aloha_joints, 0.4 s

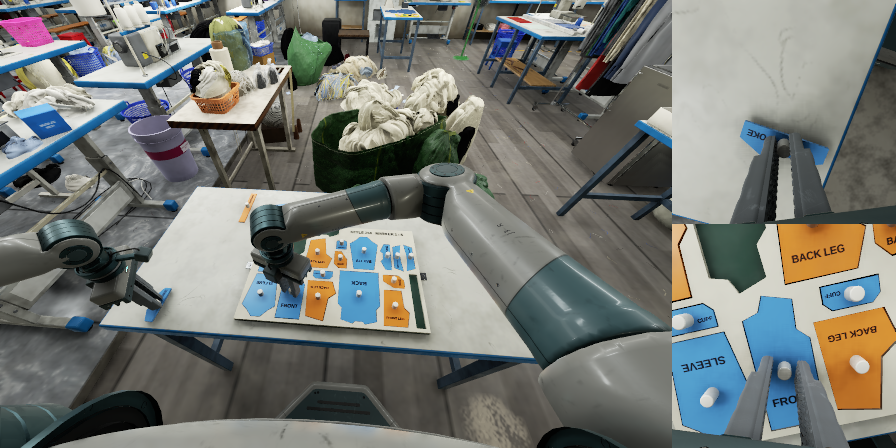R joints 78 -4 -99 104 -104 86 131, 407 149 32, 0 0 -100, -36 -93 0, 24. L joints 96 93 -120 128 74 -71 -26, 352 502 25, 0 0 -100, -90 -44 0, 13. Torso joints 704. Base. Head 4 49. Camera 133 9 626, 66 4 -75, 7 -100 0
[1.673, 1.619, -2.098, 2.233, 1.291, -1.238, -0.453, 0.10, 1.361, -0.066, -1.720, 1.821, -1.813, 1.498, 2.284, 0.18, 0.704, 0.000, 0.000, 0.000, 0.067, 0.850]

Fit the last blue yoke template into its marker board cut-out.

[1.720, 1.596, -2.006, 2.279, 1.376, -1.353, -0.269, 0.00, 1.439, -0.007, -1.639, 1.926, -1.720, 1.557, 2.311, 0.50, 0.704, 0.000, 0.000, 0.000, 0.065, 0.850]
